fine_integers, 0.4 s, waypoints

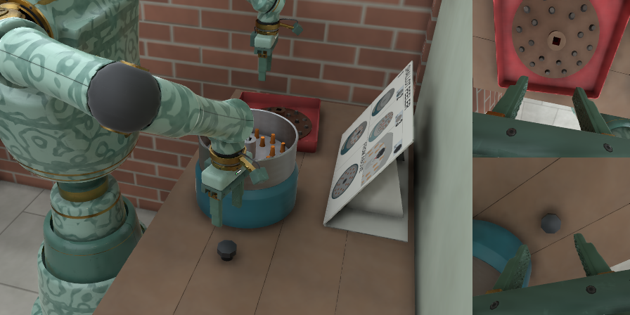R 422 -137 131, 0 0 -100, -31 -95 0, 62. L 367 449 175, -1 -1 -100, 1 -100 1, 63. Base. Camera 640 -906 803, -21 80 -56, 96 26 2
42185,-13715,13123,31016,-4880,-39,6173,36713,44922,17502,31356,108,-83,6263,0,0,0

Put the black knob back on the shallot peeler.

42169,-13613,1928,31083,-4304,65,6173,36715,44948,17488,31355,106,-87,6263,5,0,-2
